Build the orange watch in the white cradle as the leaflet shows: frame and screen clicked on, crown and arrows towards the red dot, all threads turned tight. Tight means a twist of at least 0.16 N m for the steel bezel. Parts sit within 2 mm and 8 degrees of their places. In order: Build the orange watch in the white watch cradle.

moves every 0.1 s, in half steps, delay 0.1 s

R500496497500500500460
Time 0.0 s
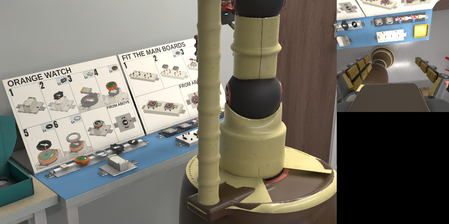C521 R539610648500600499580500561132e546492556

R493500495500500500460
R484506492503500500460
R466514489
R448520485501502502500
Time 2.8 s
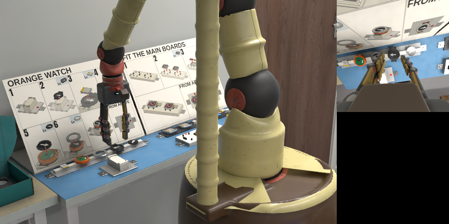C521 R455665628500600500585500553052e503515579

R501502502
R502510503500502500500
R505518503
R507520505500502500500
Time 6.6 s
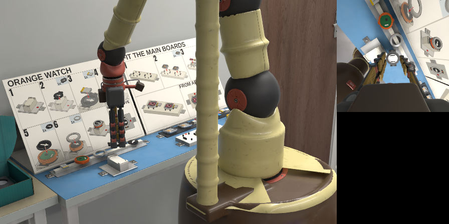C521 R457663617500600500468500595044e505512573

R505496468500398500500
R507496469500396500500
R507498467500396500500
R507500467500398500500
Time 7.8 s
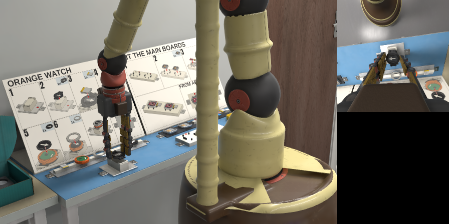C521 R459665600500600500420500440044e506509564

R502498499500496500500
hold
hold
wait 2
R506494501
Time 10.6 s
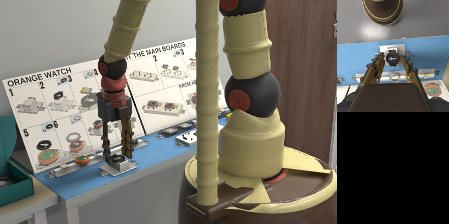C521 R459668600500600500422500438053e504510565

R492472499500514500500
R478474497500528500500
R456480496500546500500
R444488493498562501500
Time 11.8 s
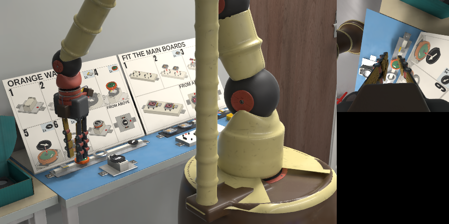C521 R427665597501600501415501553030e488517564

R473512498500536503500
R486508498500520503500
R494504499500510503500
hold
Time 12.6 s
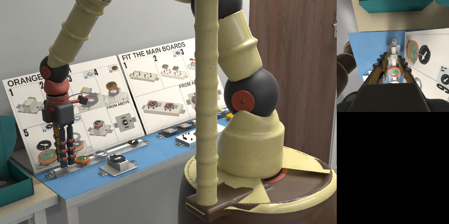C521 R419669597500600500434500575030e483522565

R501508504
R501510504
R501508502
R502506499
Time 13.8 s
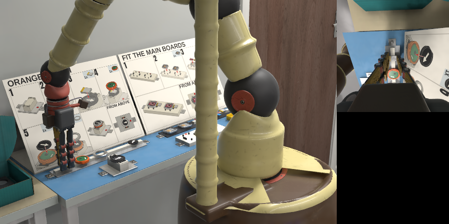C521 R419672598500600501434499575024e481524565

hold
R503496500500500500497
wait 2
R503490500
R504482499
R512470499500508500500
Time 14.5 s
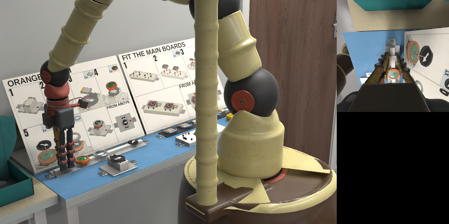C521 R419672598500600500434500575023e481524565

R523464500500520500500
R540464502500542500500
R556468504498562501500
R574476503498578501500
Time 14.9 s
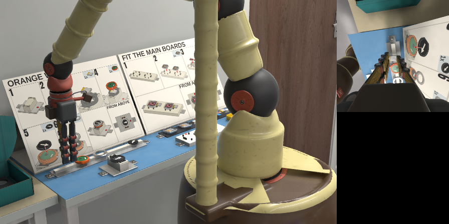C521 R423666598500600501446499584023e486519564

R582482504499588498500
R585488505499592498500
R583492506500592500500
R585498505500592500500
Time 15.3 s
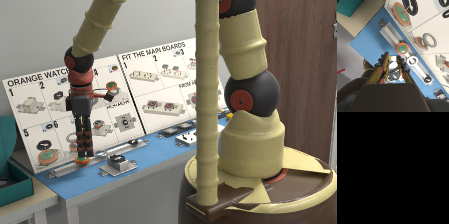C521 R438663599500600500504500600023e496512563

R581500506499588498500
R569504504499574498500
R555508502499558498500
R537508502500538500500
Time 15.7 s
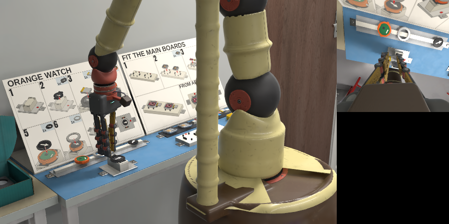C521 R454663600500600500561500579023e505509563

R521506501500522500500
R510504500500510500500
R504500499
R503498500502500499500
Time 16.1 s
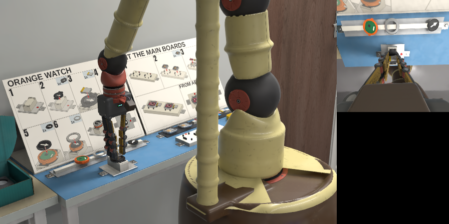C521 R459665600500600500575500566023e506509564

hold
hold
R502500499
R502504499498498501500
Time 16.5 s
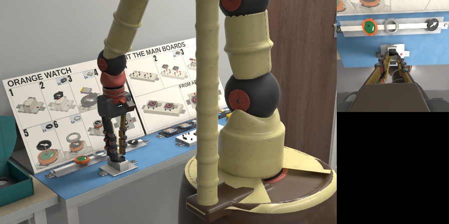C521 R459665600500600501575499566023e506509564

R503504500
R503502500
R503502500
hold
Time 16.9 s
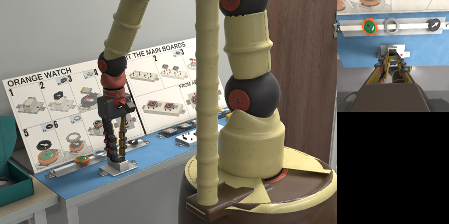C521 R459666600500600500575500566023e505510565

hold
R503498498500500500506
hold
hold
R503498500
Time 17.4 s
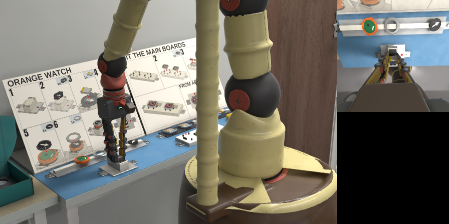C521 R459667600500600500575500566023e505510565

hold
hold
hold
R503490500
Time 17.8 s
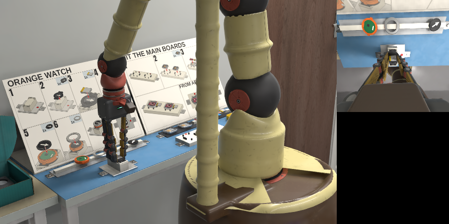C521 R459667600500600500575500566029e505510565

R500478500500500500523
R490470503500498500500
R474470505500496500500
R449480512500490500500
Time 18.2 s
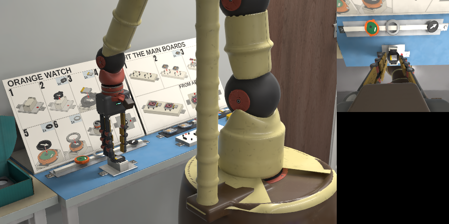C521 R458663600500600500574500567044e506509564

R428494518500486500500
R415508521500484500500
R412514521501486502500
R427518517501488502500
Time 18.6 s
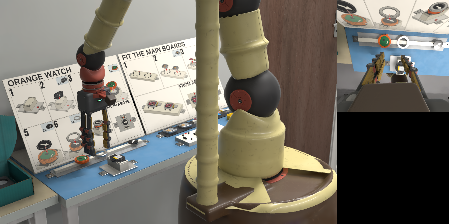C521 R442663604501600500567500574052e499512566

R446520512500490503500
R468516507500492503500
R484512505
hold
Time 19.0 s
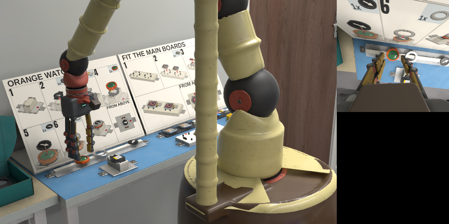C521 R431668607501600500562500578052e490519569

hold
R502496499
hold
hold
hold
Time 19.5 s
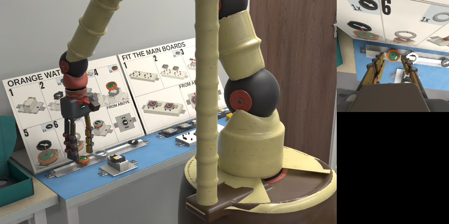C521 R430668607500600500562500578052e489520569

R502502503
R502506506500502500500
R501510504
R501510502
R503508500
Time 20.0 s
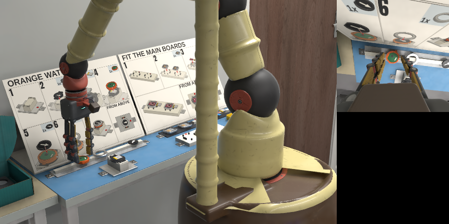C521 R430670608500600500563500578052e488521570

R504504499
hold
hold
R502496499500500500485
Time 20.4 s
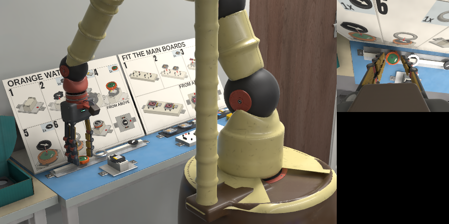C521 R430672608500600500563500578052e488522571

hold
hold
hold
hold
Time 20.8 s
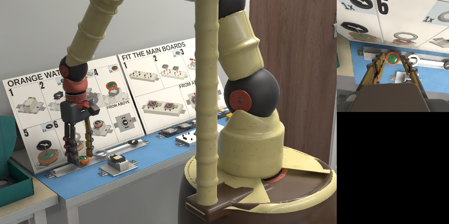C521 R430672608500600500563500578052e487522571

hold
hold
hold
R503496500501500502492
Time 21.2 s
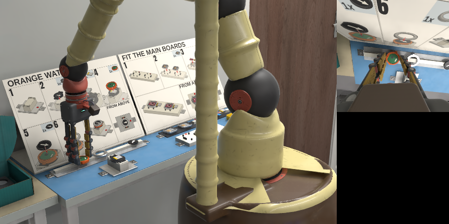C521 R430672608500600500563500578044e487522571

hold
R504496499500500500500
hold
hold
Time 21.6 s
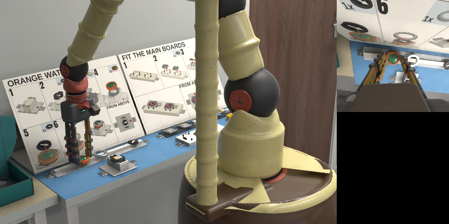C521 R430672608500600500563500578044e488522571

hold
hold
R502490499
R504482499
R510468497500498500500
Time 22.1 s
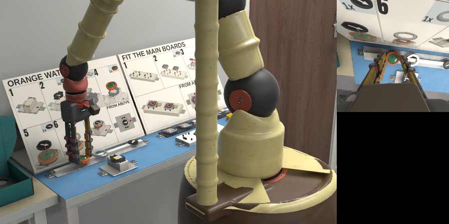C521 R430671608500600500563500578044e488521571

R521460494500494500500
R543458489500484500500
R569462484500476500500
R590472478500470500500
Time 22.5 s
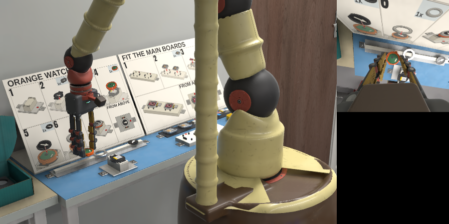C521 R436664606500600500557500582044e493516568

R600484475500468500500
R590500475499470498500
R570506483500476497500
R544512488500484497500
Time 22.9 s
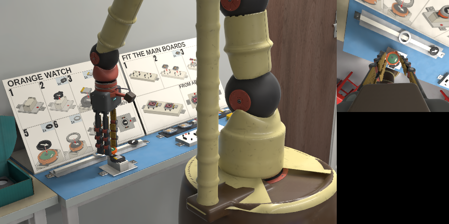C521 R455662601499600500538500593044e505509563

R525512493500492497500
R513506497499496498500
hold
hold
